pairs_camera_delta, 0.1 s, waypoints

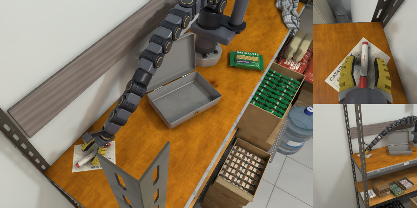R -227 174 854, -59 74 31, -63 -67 40, 46. Camera 805, -1 -61 -79

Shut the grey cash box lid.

position x=+30 y=-67 z=-22 rotation rx=+11.7 ry=+3.0 rz=+4.7 grip=-2
